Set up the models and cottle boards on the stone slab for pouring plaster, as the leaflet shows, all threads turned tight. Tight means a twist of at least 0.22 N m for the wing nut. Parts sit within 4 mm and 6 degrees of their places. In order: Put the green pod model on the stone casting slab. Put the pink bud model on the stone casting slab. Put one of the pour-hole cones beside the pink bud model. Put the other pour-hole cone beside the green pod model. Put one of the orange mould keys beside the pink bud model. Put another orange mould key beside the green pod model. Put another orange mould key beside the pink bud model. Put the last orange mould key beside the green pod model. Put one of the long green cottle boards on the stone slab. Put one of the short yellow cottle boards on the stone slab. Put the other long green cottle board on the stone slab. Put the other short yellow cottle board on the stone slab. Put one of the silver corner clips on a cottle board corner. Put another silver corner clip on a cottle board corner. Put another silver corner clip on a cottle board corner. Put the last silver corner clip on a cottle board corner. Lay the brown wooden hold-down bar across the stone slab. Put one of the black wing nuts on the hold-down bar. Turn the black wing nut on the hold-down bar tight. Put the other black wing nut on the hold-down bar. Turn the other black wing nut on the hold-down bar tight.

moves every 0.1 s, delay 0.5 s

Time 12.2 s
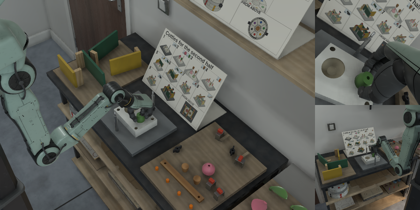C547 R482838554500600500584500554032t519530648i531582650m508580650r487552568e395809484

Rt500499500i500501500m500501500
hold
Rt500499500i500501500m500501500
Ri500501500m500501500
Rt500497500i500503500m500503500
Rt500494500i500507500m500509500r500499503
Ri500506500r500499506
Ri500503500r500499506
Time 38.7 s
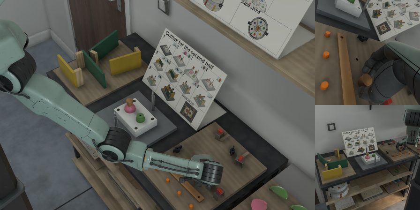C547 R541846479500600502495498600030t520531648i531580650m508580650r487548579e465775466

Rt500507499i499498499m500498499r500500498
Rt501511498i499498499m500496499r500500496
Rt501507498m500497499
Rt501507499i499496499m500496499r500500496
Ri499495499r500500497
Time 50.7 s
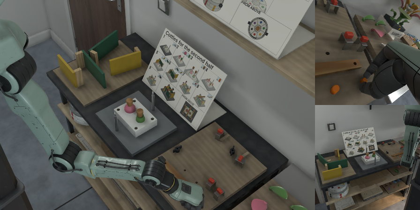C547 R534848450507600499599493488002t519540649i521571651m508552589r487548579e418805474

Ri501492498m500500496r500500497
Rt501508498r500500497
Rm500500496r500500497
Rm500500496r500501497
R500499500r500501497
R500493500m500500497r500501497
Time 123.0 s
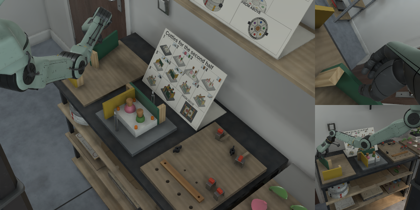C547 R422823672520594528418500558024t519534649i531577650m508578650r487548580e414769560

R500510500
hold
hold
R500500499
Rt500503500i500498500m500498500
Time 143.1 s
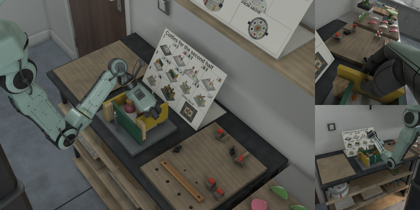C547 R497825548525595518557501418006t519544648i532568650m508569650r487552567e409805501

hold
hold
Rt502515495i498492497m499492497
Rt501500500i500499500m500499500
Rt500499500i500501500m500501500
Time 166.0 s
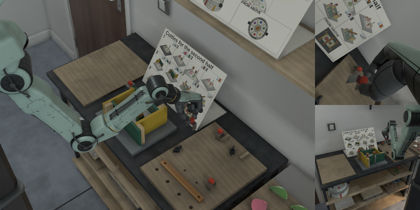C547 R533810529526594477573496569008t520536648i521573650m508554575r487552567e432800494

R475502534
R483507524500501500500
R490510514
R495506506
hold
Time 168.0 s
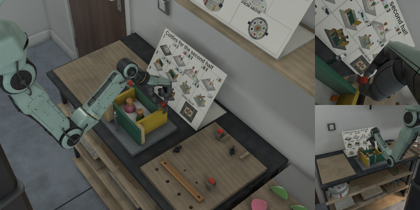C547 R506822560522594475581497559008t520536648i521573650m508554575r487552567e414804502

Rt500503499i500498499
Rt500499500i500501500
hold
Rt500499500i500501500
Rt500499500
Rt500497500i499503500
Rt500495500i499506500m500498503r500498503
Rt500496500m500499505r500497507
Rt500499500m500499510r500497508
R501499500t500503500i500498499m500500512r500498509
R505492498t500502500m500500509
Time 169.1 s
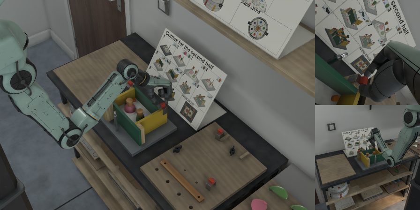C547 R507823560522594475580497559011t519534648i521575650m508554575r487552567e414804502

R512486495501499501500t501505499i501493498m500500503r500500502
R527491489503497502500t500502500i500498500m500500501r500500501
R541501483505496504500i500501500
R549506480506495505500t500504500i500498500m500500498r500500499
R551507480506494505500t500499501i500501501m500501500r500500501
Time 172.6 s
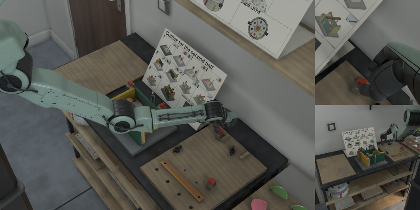C547 R570837537502600503564497577010t520535648i521577650m508553590r487548580e469772495

hold
Rt500504500i501494500
Rt500503500i501494500
Rt500503500i501494500
Rt500501500i500497499
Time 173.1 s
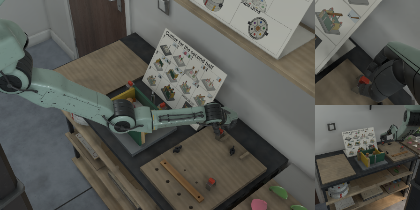C547 R570839537502600503564497577010t520536648i521576650m508553590r487548580e469772495

Rt500504499i500495498m500500498r500500499
Rt501509497i501491496m500499496r500500496
Rt501510497i502490497
Rt501511497i502489497m500500496r500500496
Ri502490497m500500496r500500497
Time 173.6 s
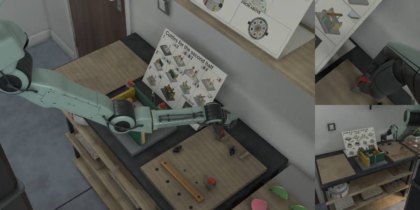C547 R570839537502600503564497577002t520539649i522569651m508553590r487548580e469772495

Rm500500496r500500497
Rt501510497m500500496r500500497
Rm500500496r500501497
hold
Rm500500497r500501497
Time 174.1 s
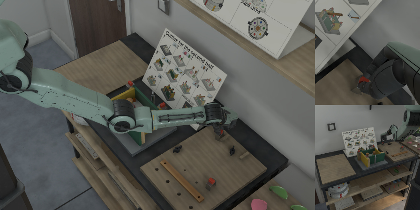C547 R570839537502600503564497577001t520540648i522568650m508552585r487549575e469772495

hold
R499499500m500501497r500501498
hold
Rm500501498r500502499
hold
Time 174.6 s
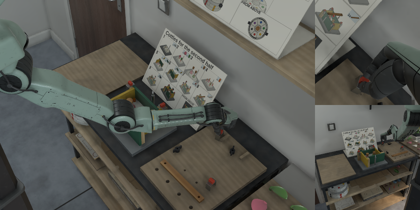C547 R570839537502600503564497577001t520540648i522568650m508552579r487549571e469772495

hold
R500495500
R500488500
R500476500
R498465500500501500500
R492459499500502500500
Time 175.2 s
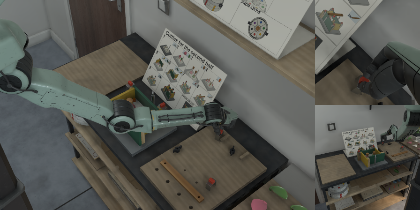C547 R569839537502600503564497577001t520540648i522568650m508554575r487552568e469772495

R486460498499502501500
R479466497500502501500
R471475496500503501500
R465482495500503501500t503510497
R460487495500502501500
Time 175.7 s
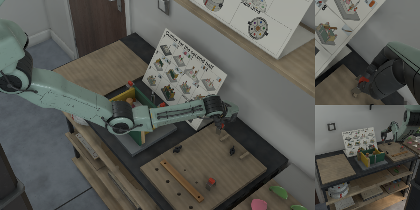C547 R569827537503600503565496576001t519540648i522568650m508554575r487552568e467774495

R454492494500502501500
R450496493500503501500
R447499492499504502500
R446501493499503502500
R445501494500503502500
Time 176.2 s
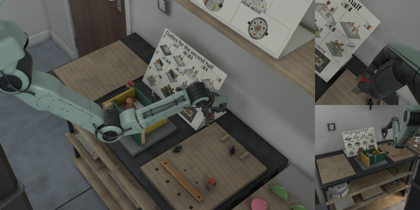C547 R554811534503600503569496572001t520540648i522568650m508554575r487552568e457784494

R445501495500503502500
R446501496500503501500
R446501499500503501500
R445501501500503502500
R448502502499503502500
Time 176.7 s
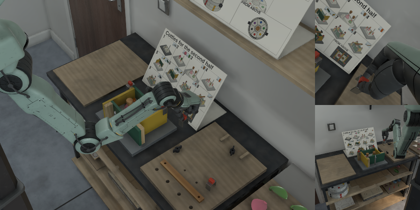C547 R526809530504600502573496568001t521540648i522568650m508554575r487552568e436798491

R453502503499502501500
R464505503500501501500
R478510502
R490509500
R497504500
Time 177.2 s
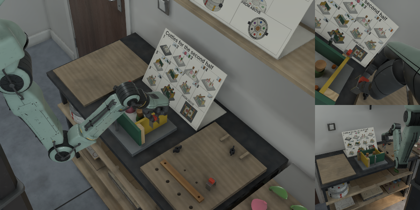C547 R496809529503600503578496563001t521540648i522568650m508554575r487552568e411807487

R499501500500500501500
hold
R500500500
R500502500501500499500
R501505500502499498500
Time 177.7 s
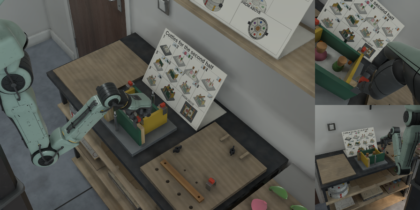C547 R482812530503600502579496561001t521540648i522568650m508554575r487552568e395809484

R501508499502498498500
R500510499
R500513500
R500516501
R500515500
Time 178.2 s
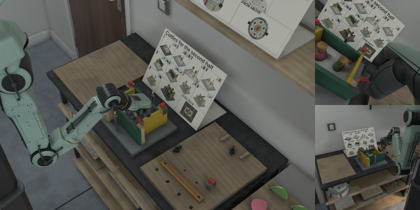C547 R482813530503600503579495561001t521540648i522568650m508554575r487552568e395809483

R500511500
R500506500
hold
hold
R500500500t500509498i501491497
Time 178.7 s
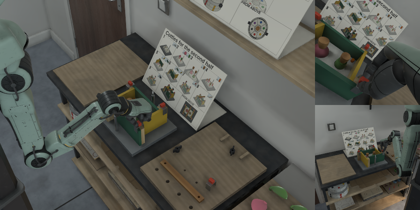C547 R482820530504600504578494563001t521540648i522568650m508554575r487552568e389809481

Rt500504499i500496499
Rt500499500i500501500
hold
hold
Rt500499500i500501500
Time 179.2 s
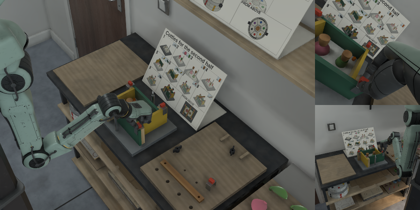C547 R482823530505600504578494563001t521540648i522568650m508554575r487552568e388809481

Rt501498500i500502500
Rt500495500i499504500
Rt500496500m500500501r500500501
Rt499498500i499504500m500500502r500498505
Rt499502500i499502499m500499508r500497508
R503495497500501500500t499499500i499504499m500499506r500497508
R508487493499503499500t499496500i499506500m500499509r500499506
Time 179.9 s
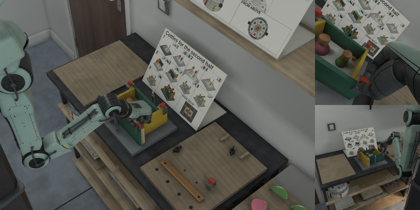C547 R482823530505600504578494563006t521538648i522571651m508554575r487552568e388809481

R517489487499508499500r500500504
R526497480498514499500m499500506
R531502476497517499500
R532504476496517499500r500500501
R531504477496517499500
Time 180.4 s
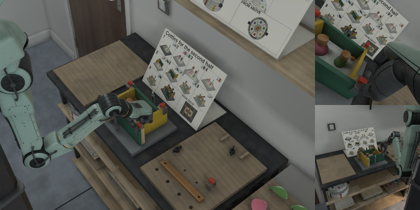C547 R483821529505600504579493562010t520535648i521577650m508553582r487549576e388809481

R529504478496518499500m500500501
R528503478496518499500
R528503479496518499500
R527503480496518499500
R527503480496517499500
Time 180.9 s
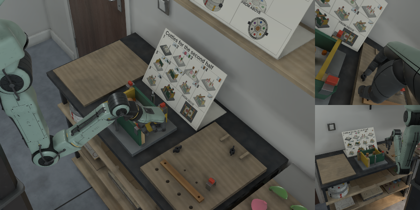C547 R499820517507600498592495538016t519531648i520581650m508552589r487549579e396808483

R527503480496517499500
R527503480496518500500
R528503480496518501500
R528503480496518501500
R528503479496517500500
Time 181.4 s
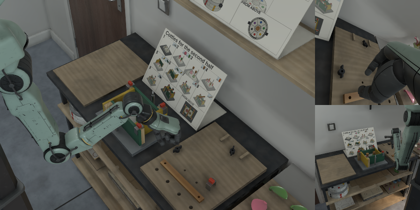C547 R514822505505599490600496505016t519531648i520581650m508552589r487549580e407807486

R529503479496517501500
R530503478497518501500
R531504477497518501500
R532504476497517502500
R533504475497517502500
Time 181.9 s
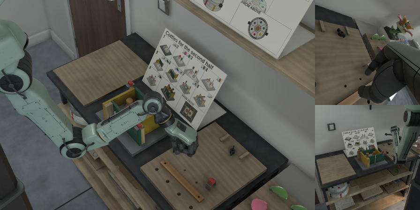C547 R530824493498598483596496471016t519531648i520581650m508552589r487549580e422804489

R530507478497515501500
R524510482498511501500
R514508489499506500500
R505503496
hold
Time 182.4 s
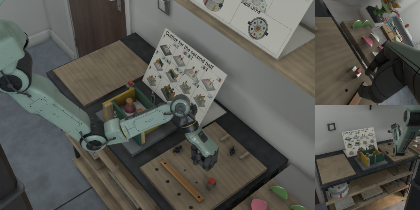C547 R546826480488597480581498441016t519531648i520581650m508552589r487549580e442795492

hold
R500509501
R500518500500501500500
R500519500
R500515500
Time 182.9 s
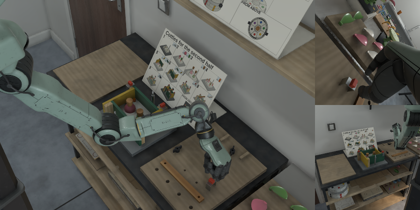C547 R555829473484597480572497430016t519531648i520581650m508552589r487549580e455786491

R499512500
R499509500
R500505500
hold
hold
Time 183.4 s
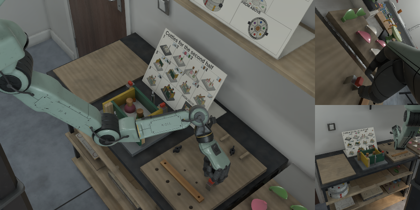C547 R555836473484597480571497430016t519531648i520581650m508552589r487549580e455786491

Rt500501500i500497499
Rt500504500i500494500
hold
Rt500504500i500495500
Rt500504500i501494500
Ri501494500
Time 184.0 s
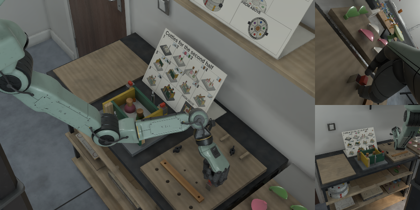C547 R555840473484597480571497430016t519531648i520581650m508552589r487549580e454787491

Rt500499500i500498500
Rt500503499i500495498m500500499r500500499
Rt501508498i501492497m500500496r500500496
Rt501511497i501491497
Rm500500496r500500496
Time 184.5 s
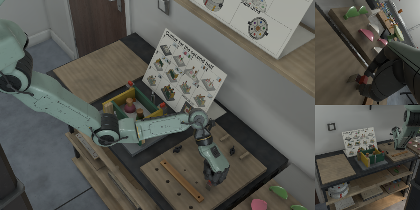C547 R555840473484597480571497430009t519536649i521575650m508552589r487549580e454787491

Rt501511497i501491497m500500496r500500497
Rr500500497
Rm500500496r500500497
Rt501510498m500500496r500501497
R500499500
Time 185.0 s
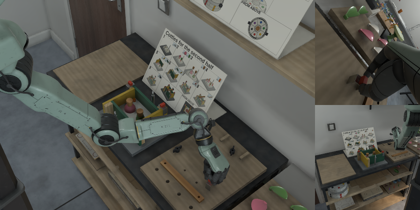C547 R555840473484597480571497430007t519536648i521572650m508552586r487549576e454787491

R500495500m500500496r500501497
R500488500
R500476501500498500500m500501497r500501497
R499464501500495500500
R495455505500492500500
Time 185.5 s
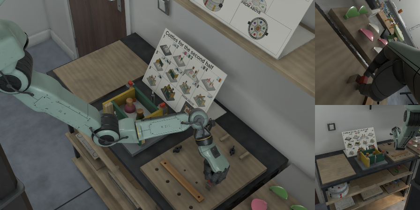C547 R555840473484597480571497430007t520536648i521572650m508553581r487549572e454787491

R490452511500489500500
R483457521500488501500
R476466531500488501500
R470477538500487501500
R467486541500486501500
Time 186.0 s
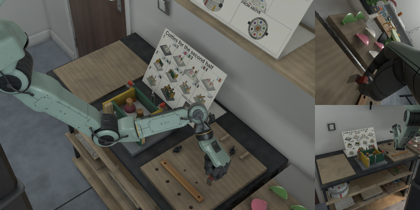C547 R555827474485597479575497434007t520536649i521572650m508554576r487551568e453788491

R466493542500486501500
R465498543500486501500
R465500543500485501500
R464501543500485501500
R462501541500485501500
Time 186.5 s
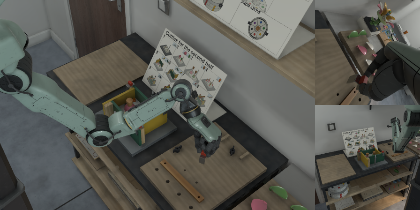C547 R544808487491597476587496451007t520536649i521572650m508554576r487551567e446792494

R460501539500485501500
R459501537501485501500
R458502535501485502500
R456502533500485502500
R455501532500485501500
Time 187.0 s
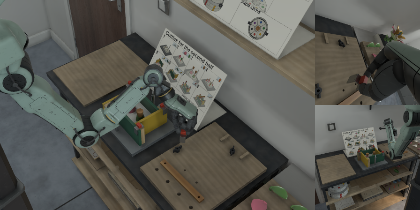C547 R525806510498596474597496478007t520536649i521572650m508554576r487551567e431799499

R454501531501485501500
R453501530501485501500
R453501529500485501500
R453501529500485501500
R452501529500486502500
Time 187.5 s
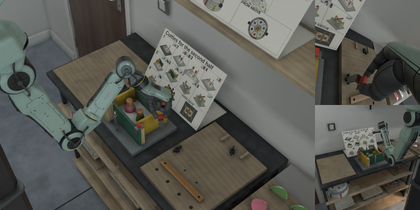C547 R502806529505596474600496507007t520536649i521572650m508554576r487551567e415805499

R452501528501487502500
R452501528501487501500
R453502528500488501500
R457505526500489502500
R463509522501490502500
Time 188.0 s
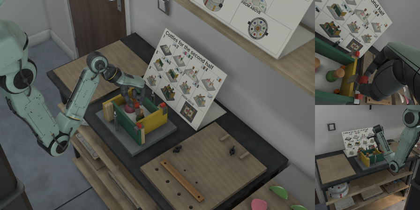C547 R477806546513596476594496535007t520536649i521572650m508554576r487551567e402807494

R477515514501493501500
R490519506500497501500
R497513502
R499505501
R500501500501499501500
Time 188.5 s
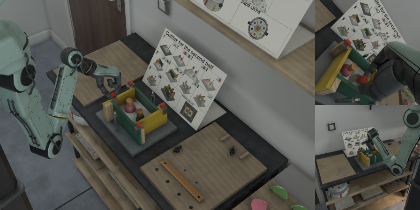C547 R449807562518596480582496557007t520536649i521572650m508554576r487551567e394808490

R500500500
hold
hold
R501502500500502500500
R502505499499503501500
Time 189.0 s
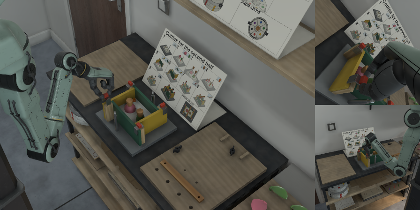C547 R445813565518596481579497561007t520536649i521572650m508554576r487551567e393808487

R502508499t502511497r499501500
R501511500
R500514500
R499516499
R499514500
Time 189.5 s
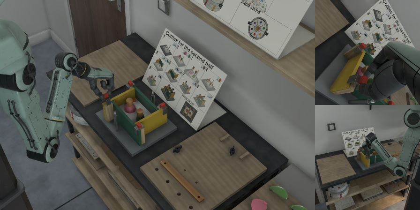C547 R445814564518597481580497561007t520536649i521572650m508554576r487551567e393808487

R500510500
hold
hold
hold
R500501500t501508498i501493498
